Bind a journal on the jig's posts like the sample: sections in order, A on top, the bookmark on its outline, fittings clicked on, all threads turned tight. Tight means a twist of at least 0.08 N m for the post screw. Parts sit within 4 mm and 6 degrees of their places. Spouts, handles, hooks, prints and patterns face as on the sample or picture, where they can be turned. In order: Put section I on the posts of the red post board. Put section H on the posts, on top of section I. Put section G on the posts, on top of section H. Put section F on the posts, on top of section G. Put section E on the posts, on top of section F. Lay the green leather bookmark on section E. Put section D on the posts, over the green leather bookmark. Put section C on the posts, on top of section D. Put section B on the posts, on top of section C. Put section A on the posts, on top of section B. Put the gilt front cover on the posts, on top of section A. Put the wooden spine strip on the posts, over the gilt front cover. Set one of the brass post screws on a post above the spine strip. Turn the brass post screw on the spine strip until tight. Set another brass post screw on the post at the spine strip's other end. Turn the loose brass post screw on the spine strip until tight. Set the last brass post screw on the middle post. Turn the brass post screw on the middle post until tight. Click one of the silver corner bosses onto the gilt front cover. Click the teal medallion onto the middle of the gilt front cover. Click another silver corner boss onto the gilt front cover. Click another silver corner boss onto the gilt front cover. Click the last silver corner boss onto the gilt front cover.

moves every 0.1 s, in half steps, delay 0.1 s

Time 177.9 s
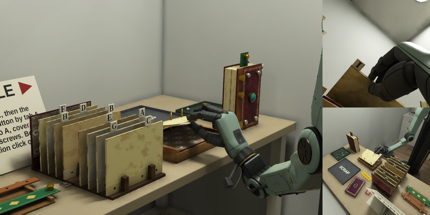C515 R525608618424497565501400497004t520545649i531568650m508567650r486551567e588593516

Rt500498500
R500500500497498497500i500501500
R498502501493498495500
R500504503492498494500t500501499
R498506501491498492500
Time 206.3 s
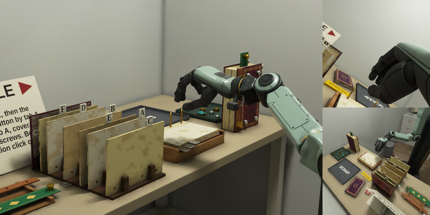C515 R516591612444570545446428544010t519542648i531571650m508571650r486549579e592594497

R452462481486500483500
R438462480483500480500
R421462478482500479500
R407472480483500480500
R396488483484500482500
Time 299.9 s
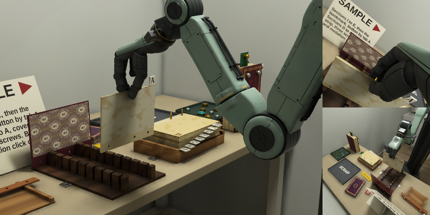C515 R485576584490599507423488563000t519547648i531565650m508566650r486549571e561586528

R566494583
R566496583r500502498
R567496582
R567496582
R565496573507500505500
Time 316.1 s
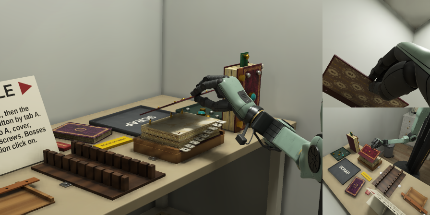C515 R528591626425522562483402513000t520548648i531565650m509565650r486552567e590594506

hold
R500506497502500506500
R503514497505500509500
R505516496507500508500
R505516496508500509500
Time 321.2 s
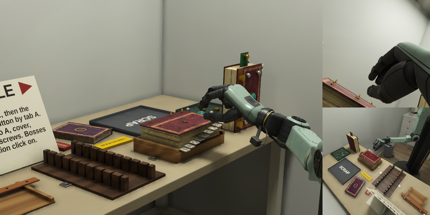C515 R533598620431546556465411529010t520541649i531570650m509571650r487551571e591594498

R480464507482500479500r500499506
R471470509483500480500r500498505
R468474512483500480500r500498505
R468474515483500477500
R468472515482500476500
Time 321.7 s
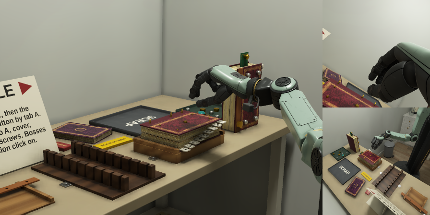C515 R527591623441565548450424541010t520542649i531570650m508571650r487549579e591594502

R465472514479500476500
R465474514480500477500
R471476512483500480500
R479482510487500485500
R488490505493500492500
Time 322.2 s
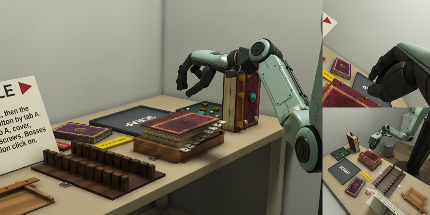C515 R519585626458584534435446553010t520542649i531570650m508571650r487548580e586592520

hold
hold
hold
R484506487499500498500t499499500i500501500
R465510475496500495500t499495500i500504500m500504500
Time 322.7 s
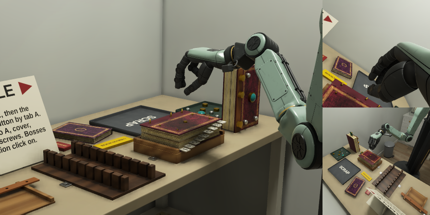C515 R518584626458585533435447554010t520542649i531570650m508571650r487548580e585592521

R442516457495500494500t500492500i500508500m500507500
R426520445493502492500t500490500i500510500m500510500
R418522438492502491500t500491500i500510500m500509500
R415522438492500491500i500506500
R414522437492500491500
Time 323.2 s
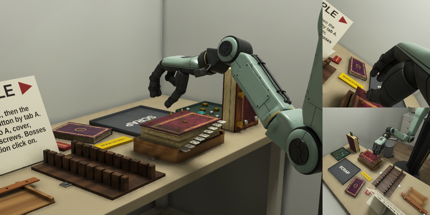C515 R497590610466590528431456558034t519530649i531583650m508583650r487548580e582592516

R414522437492500491500
R414524437492500491500
R414524437492500491500
R414522437492500491500
R414522437491500492500
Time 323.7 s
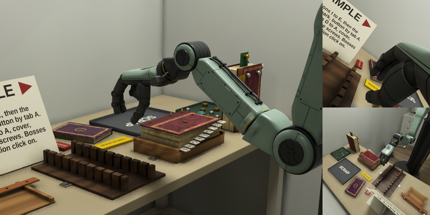C515 R476597594474594522428466561035t519529649i531583650m508583650r487548580e575592516

R414524437491500492500
R417524437492500491500
R414522437492500491500
R414522437491500492500
R414522437491500492500
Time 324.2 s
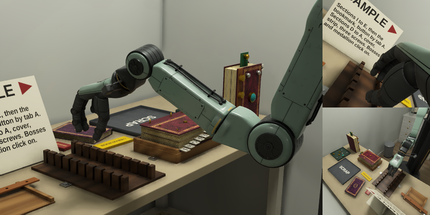C515 R453603576483598514426478564035t519529649i531583650m508583650r487548580e561588517

R415524438492500491500
R415522438493500492500
R414522437492500494500
R414522437491500492500
R415522438492500491500
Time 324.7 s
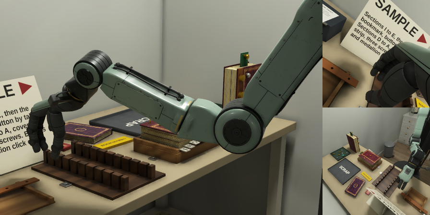C515 R429610558492599507425489565035t519529649i531583650m508583650r487548580e542580516

R418522438492500491500
R425520443492500494500
R441516456495500497500
R460510471496500498500
R481504487
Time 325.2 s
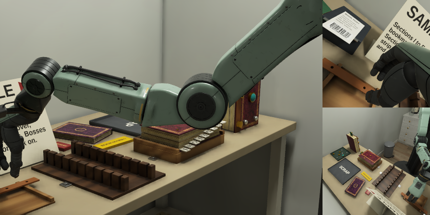C515 R410616543500600501425499566035t519529649i531583650m508583650r487548580e522566513

R496500498
hold
hold
hold
hold
hold
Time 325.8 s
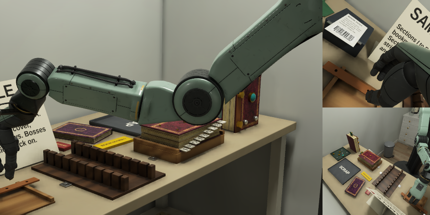C515 R409616542499600500425499566035t519529649i531583650m508583650r487548580e520564513

hold
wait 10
R495516494
R489532491
R489542491
R492540491502500499500
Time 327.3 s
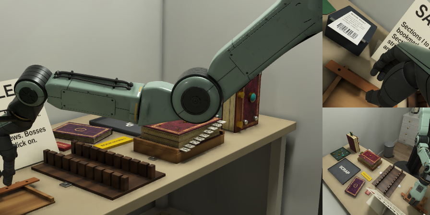C515 R407621541499600500425500566035t519529649i531583650m508583650r487548580e519563512

R495532494
R499522498
R502512499
hold
R500500500
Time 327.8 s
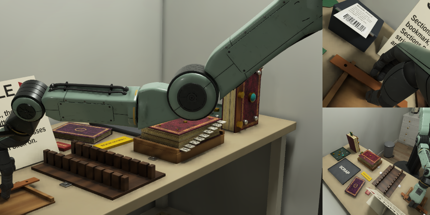C515 R406628540500600501425500566035t519529649i531583650m508583650r487548580e517562512

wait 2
Rt500506500i500497500m500497500
Rt500509500i500494500m500494500
Ri500494500
Rt500507499i500494499m500494499
Rt500506499i500494499m500494499
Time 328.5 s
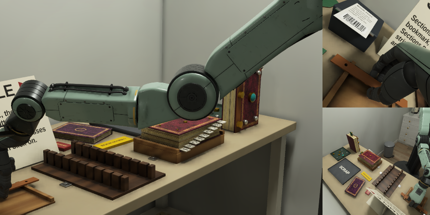C515 R406628540500600501425500566022t519537649i531578650m508578650r487548580e517562512

Rt500503499i500499500m500499500
Rt501508498i499498500m500498499r500500499
Rt501513496i499496499m499496498r500500496
Rt502514496i499493498m499494497
Rt501513496r500500496
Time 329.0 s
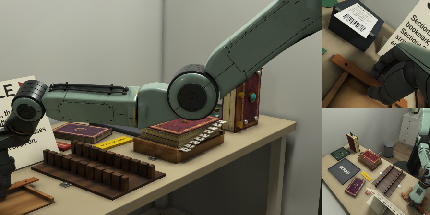C515 R406628540500600501425500566019t519539649i531577650m508577650r487548577e517562512

Ri499492498m500493498r500500497
Rm500493498r500500497
Ri499493498r500501497
Rr500501497
R500496500
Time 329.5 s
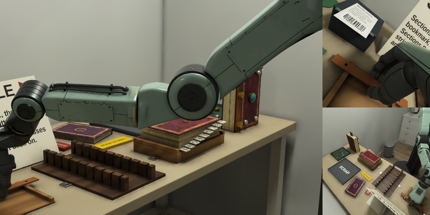C515 R406628540500600501425500566018t519539649i531576650m508576650r487549572e517562512

R500486500r500501497
R503474500
R505460503
R512450511r500501498
R533446532500504500500
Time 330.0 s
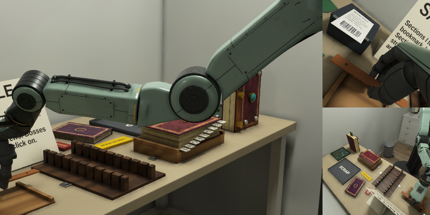C515 R407621541500600501425499566018t519539649i531576650m508576650r487550569e518563512

R555450555500506500500
R567452566500506500500
R571454568500506500500
R571458571500506500500
R574464574499504498500
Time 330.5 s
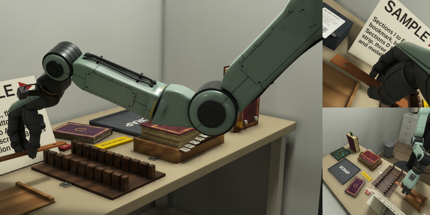C515 R425606558498600501429498570018t519539649i531576650m508576650r486551567e531573518

R573470577499502496500
R575476578499500496500
R576482580496496495500
R573484579496496495500
R573486579498496494500
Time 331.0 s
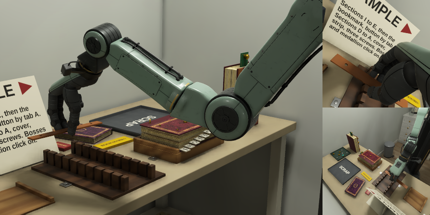C515 R445600579501600499428502569018t519539649i531576650m508576650r486551567e540577527

R575486578498496494500
R575486578496494495500
R575486578497494497500
R573486579497496497500
R572488578497496497500
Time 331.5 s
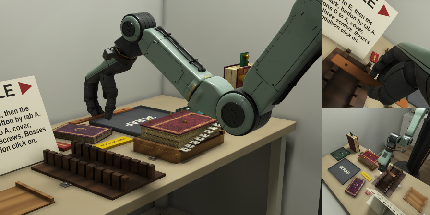C515 R464596599504600496425505566018t519539649i531576650m508576650r486551567e546577536

R573492579499496496500
R573496579
R573502579500498500500
R573506579501498502500
R573510579504500505500
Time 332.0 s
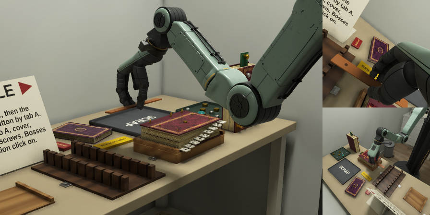C515 R484595620506600495423507563018t519539649i531576650m508576650r486551567e554576547

R570514579505500506500
R568516576505500503500
R561516569505502503500
R547512552504502505500
R531508534503500503500
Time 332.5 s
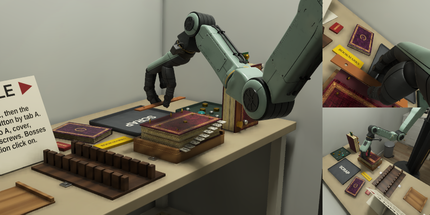C515 R504599642501600499423501564018t519539649i531576650m508576650r486551567e565574556

R516504515
hold
hold
hold
R500500500
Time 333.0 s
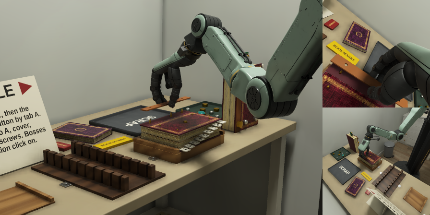C515 R505600644500600500423500563018t519539649i531576650m508576650r486551567e566574557

R500502500501500502500
R502512499503500503500
R503522497503500503500
R503526497503500503500
R502524499504500505500
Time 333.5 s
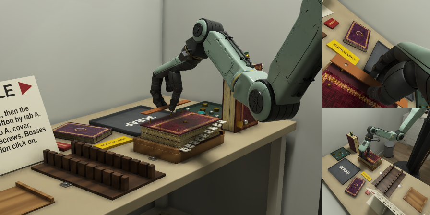C515 R506603644498600502423498563018t519539649i531576650m508576650r486551567e567576555

R502520499
R500516500
R500514500
R500512500
R500506500
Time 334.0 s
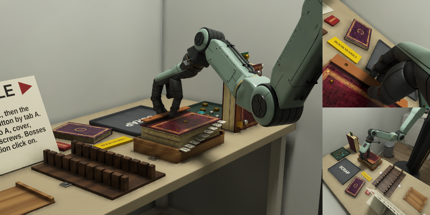C515 R506608644497600503423496563018t519539649i531576650m508576650r486551567e568578552

hold
hold
Rt500509498i499495499m500495498
Rt500503500i500499500m500499500
Rt500499500i500501500m500501500
hold
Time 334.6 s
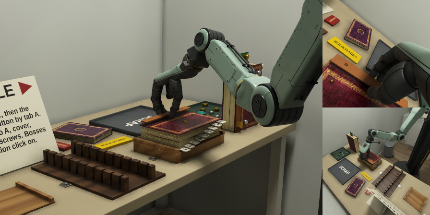C515 R506608644497600503423496563019t519539649i531577650m508577650r486551567e568578552

Rt500499500
Rt500498500i500501500m500501500
Rt500496500i500503500m500503500
Rt500490500i500507499m500507499r500499504
Rt500487500r500499506
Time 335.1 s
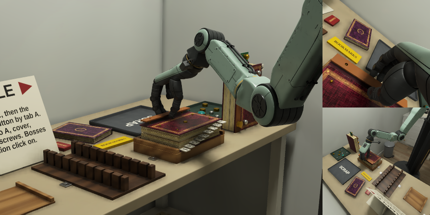C515 R506608644497600503423496563024t519538648i531580650m508580650r486551567e568578552

Rt500487500i500503500m500503500r500499506
Rt501490500r500499507
Rt501493500m500499500r500499506
Rt501495501i500499500r500499505
Rt500497501
